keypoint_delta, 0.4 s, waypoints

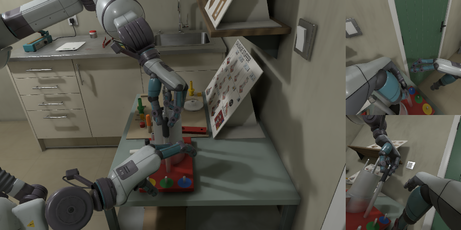R -33 445 480, 56 67 49, 64 -72 26, 119, tips 21 -14 152, 30 130 154, 6 130 154. L -39 365 598, -12 94 -31, -93 0 37, 4, tips 22 -41 153, 24 -74 155, 9 -56 79. Base. Camera 1419, -3 51 86, 100 6 0

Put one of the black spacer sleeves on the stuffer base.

R500501500t500500500i500500500m500500500 L500507500504499498496499502t502484495i502515495m500501501 B500500500
